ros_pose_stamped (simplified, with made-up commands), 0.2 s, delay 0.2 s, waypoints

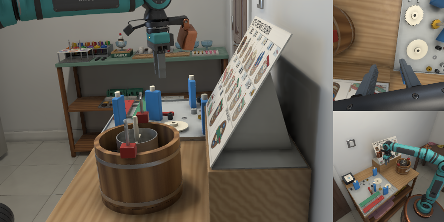R 503 360 1047, 0 -1 -100, -57 82 -1, 46. Camera 930 -628 1284, -37 87 -32, 93 37 -7
pose: {position: {x: 0.5026, y: 0.3603, z: 1.0474}, orientation: {x: 0.301, y: -0.953, z: 0.005, w: 0.001}}
gripper: {position: 0.0458}

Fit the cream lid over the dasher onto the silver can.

pose: {position: {x: 0.4856, y: 0.4681, z: 0.9821}, orientation: {x: 0.363, y: -0.932, z: -0.001, w: 0.003}}
